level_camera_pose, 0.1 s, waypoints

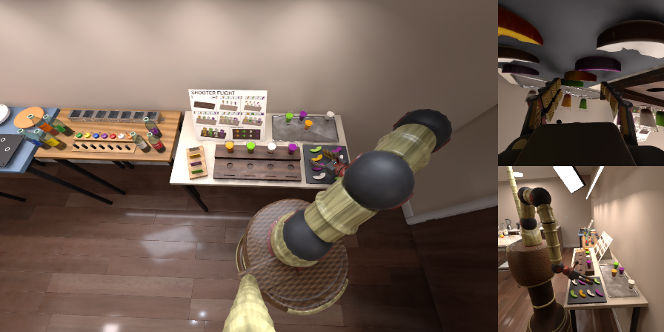R 394 975 531, -29 62 73, -88 13 -46, 86. Camera 1021, 0 90 44, 100 0 0
R598744383471562573412513454086

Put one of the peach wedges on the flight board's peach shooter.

R598745383471562573412513454086
